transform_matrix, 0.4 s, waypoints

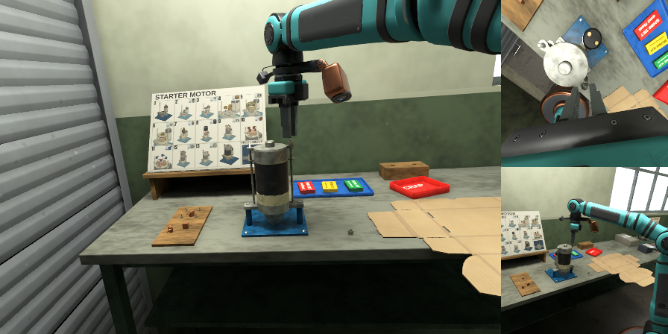R 702 -7 257, 0 0 -100, 54 -84 0, 19. Camera 61 352 385, 90 -35 -28, -38 -92 -8
matrix: 0.843 0.538 0.004 0.702 0.538 -0.843 0.003 -0.007 0.005 -0.001 -1.000 0.257; gripper: 0.019

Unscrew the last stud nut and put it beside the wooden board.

matrix: 0.838 0.546 -0.004 0.702 0.546 -0.838 -0.002 -0.008 -0.004 0.000 -1.000 0.237
